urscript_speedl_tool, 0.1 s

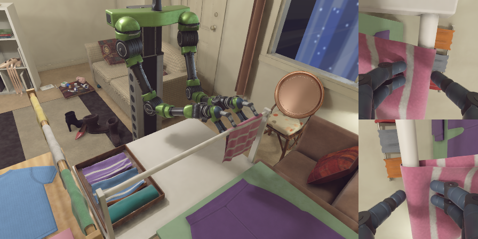R 276 648 821, 59 14 -80, -8 99 11, 34, tips 0 -26 146, 12 25 147, -12 25 147. L 403 649 915, 59 13 -79, 8 -99 -11, 34, tips 0 26 145, 12 -25 147, -12 -25 147. Base. Camera 1004, 3 59 80, 100 -5 0

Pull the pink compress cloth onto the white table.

speedl(in_tool([-0.001, -0.008, 0.018, 0.00, 0.00, 0.00]), a=5) # right
rq_move(186) # right
set_thumb([0.000, 0.000, 0.000]) # right
set_index([0.000, 0.000, 0.000]) # right
set_middle([0.000, 0.000, 0.000]) # right
speedl(in_tool([-0.001, 0.005, 0.018, 0.00, 0.00, 0.00]), a=5) # left
rq_move(186) # left
set_thumb([0.000, 0.000, 0.000]) # left
set_index([0.000, 0.000, 0.000]) # left
set_middle([0.000, 0.000, 0.000]) # left
set_base([0.000, 0.000, 0.00])
